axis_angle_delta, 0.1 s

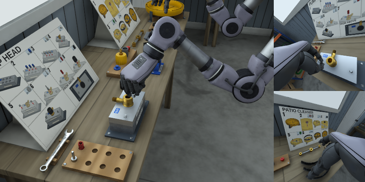R 554 -177 1076, 28 18 -94, 62 -78 3, 96, tips 15 -12 123, 26 105 124, 5 106 125, -16 106 122, -40 102 103. L 522 418 988, -1 -1 -100, -71 -71 1, 0, tips 14 -36 124, 21 -57 126, 5 -44 63, -12 -42 56, -28 -40 51. Base. Camera 339 1052 1474, 21 -78 -59, -97 -26 0

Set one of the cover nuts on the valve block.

right position: 0.0 0.0 0.0; thumb: 0.0 0.0 0.0
left position: 0.9 4.6 -1.0; rotation: 0.04 0.01 1.00 11.5; thumb: 0.5 -1.6 -0.6; index: -0.1 1.7 -0.7; middle: 0.0 0.0 0.0; ring: 0.0 0.0 0.0; little: 0.0 0.0 0.0
base: 0.0 0.0 0.0
